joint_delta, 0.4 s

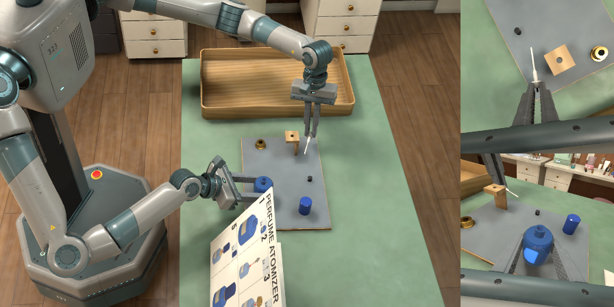R joints 42 31 -61 105 -154 41 29, 705 -9 46, 67 58 -47, 66 -75 0, 55. L joints 65 29 -53 68 -112 90 -58, 770 231 66, 12 -22 -97, -99 -6 -11, 11. Torso joints 695. Base. Camera 946 -913 1342, -23 59 -77, 93 37 1

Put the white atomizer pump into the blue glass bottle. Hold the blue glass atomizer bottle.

R500500500499500500500490 L490532514578530458358489 B500500500
